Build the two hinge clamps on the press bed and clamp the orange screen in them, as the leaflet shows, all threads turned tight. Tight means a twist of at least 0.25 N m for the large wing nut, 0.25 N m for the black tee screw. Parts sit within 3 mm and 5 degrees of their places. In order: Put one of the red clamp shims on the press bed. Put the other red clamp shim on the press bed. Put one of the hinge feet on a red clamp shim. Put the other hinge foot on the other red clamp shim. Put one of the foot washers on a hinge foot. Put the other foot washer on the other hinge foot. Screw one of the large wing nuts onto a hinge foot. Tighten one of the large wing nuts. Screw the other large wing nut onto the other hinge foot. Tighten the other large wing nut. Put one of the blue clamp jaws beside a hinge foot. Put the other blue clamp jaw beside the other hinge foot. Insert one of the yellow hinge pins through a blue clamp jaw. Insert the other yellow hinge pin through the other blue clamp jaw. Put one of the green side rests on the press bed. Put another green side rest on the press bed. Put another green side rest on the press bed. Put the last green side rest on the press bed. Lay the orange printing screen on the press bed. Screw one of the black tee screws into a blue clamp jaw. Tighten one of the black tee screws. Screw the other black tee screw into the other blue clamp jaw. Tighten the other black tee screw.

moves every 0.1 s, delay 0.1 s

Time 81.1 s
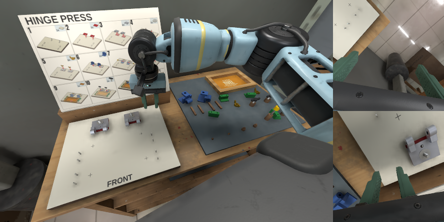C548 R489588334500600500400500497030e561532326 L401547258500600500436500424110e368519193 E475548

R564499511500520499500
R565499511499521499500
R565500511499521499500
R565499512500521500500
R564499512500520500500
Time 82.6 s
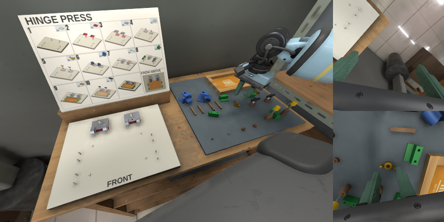C548 R580592349500600499445500583030e630540292 L401547258500600500436500424110e368519193 E475548

hold
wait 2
R499504500500502500500
R499509500500504500500
R500514499500506500500
R500516499500506500500
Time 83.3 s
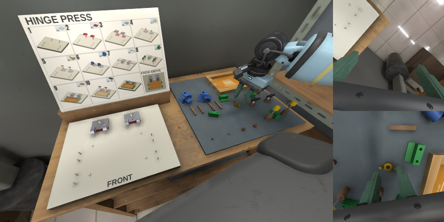C548 R580595349500600499448501585030e630541292 L401547258500600500436500424110e368519194 E475548

R500515500500504500500
R500512500
R500512500
R500514500
hold
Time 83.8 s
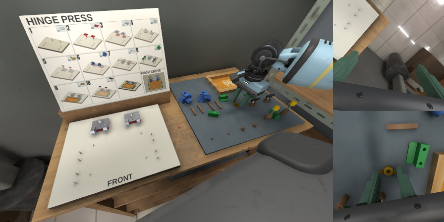C548 R580599349500600500453500588030e630542292 L401547258500600500436500424110e368519194 E475548

hold
R500514500499500500470
hold
hold
hold
hold
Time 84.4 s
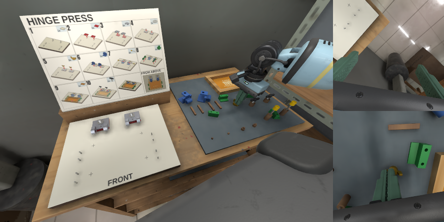C548 R580600348501600498453502588000e630542293 L401547258500600500436500424110e368519194 E475548

hold
hold
hold
R501497504
R501487504501501500510
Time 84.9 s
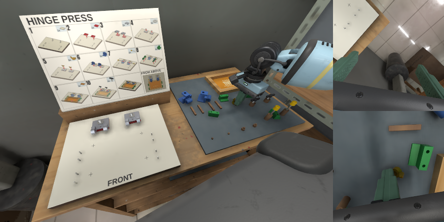C548 R580600348501600498453502588000e630542293 L401547258500600500436500424110e368519194 E475548

R500486502500505503507
R499492499498511507509
R499497499496520513500
R498499501495527518516
R498498503496532521500
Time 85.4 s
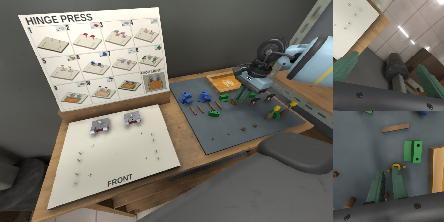C548 R580596349490599496469500595015e632542290 L401547258500600500436500424110e368519194 E475548

R498497504499534523513
R498496505502535524500
R499496506505535523509e518509461 Le500500501
R500496507508534522500e516511459
R500496507509530519500e512512462
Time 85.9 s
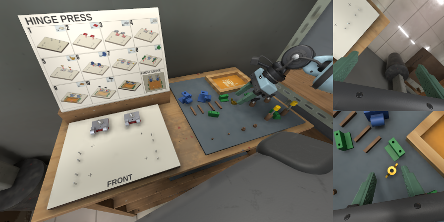C548 R578595351453587515531500595050e640544275 L401547258500600500436500424110e368519194 E475548

R502497505508523514500e508508471
R501497504506515509500e505503481
R501499502503508504500
hold
hold
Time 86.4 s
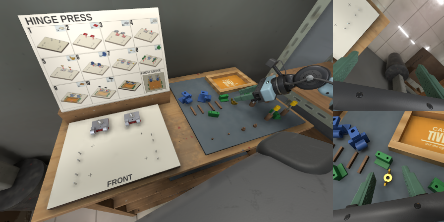C548 R579593354446572544564500577050e644547262 L401547258500600500436500424110e368519194 E475548

R499501500496503495497
R499502500491507490500
R498502500482513483493
R499502500475519478486
R499500500471522476500
